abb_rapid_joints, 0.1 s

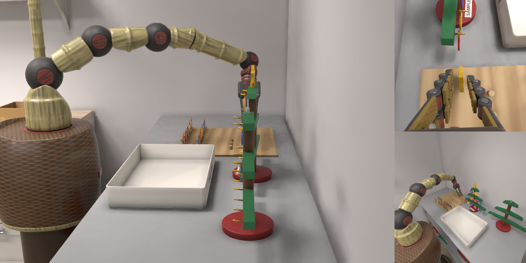R joints -18 60 18 33 -27 84 125, 797 118 959, -8 -50 -86, -99 17 -1, 24. Torso joints 273. Base. Camera 472 -1615 1410, 6 96 -26, 100 -7 -3
MoveAbsJ [-17.9,60.4,17.9,33.4,-26.7,83.5,124.7], vmax, fine, tool0;
g_MoveTo 24.3;
Set_torso [273.3];
Set_base [0.0,0.0,0.0];

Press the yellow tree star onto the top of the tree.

MoveAbsJ [-17.8,60.4,18.1,33.6,-26.8,83.2,124.7], vmax, fine, tool0;
Set_base [0.2,0.1,0.0];
